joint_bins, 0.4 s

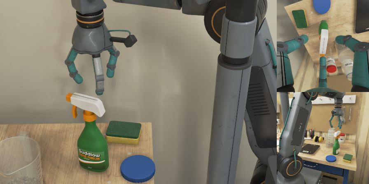R joints -66 15 77 -34 107 -103, 240 416 1158, 0 0 -100, -71 70 0, 68, tips 0 -45 147, 35 20 147, -35 20 147. Torso joints 451. Camera -675 309 1752, 82 1 -57, 0 -100 -2

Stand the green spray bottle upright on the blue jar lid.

124 136 125 130 123 82 114 128 131 128 133 130 129 123 130 129 128
